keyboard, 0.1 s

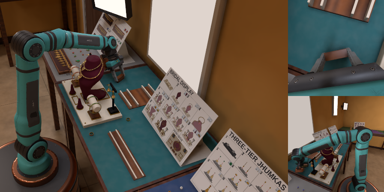R -86 1100 1638, 34 91 -23, -55 0 -84, 65. Camera 1125, 4 60 80, 100 -6 0

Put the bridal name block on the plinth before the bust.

> r4 x10
